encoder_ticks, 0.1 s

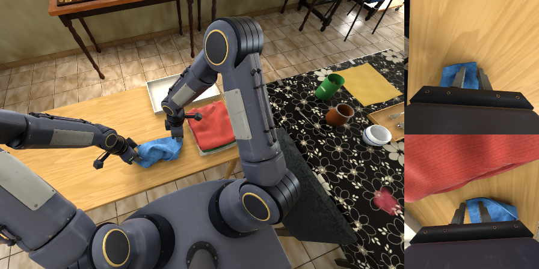R joints -19 54 -2 104 -27 31 -36, 428 -46 15, -2 6 -100, -98 19 3, 31. L joints 5 43 6 120 -46 20 -21, 392 146 16, 4 -17 -98, 90 43 -4, 30. Torso joints 511. Base. Camera 34 -21 726, 45 -16 -88, -33 -94 0
1827,2659,2023,3234,1740,2402,1635,31,2105,2533,2118,3417,1526,2279,1805,30,511,0,0,2048

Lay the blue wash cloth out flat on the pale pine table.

1826,2661,2023,3237,1740,2400,1636,29,2104,2533,2116,3422,1524,2273,1807,28,511,0,0,2048
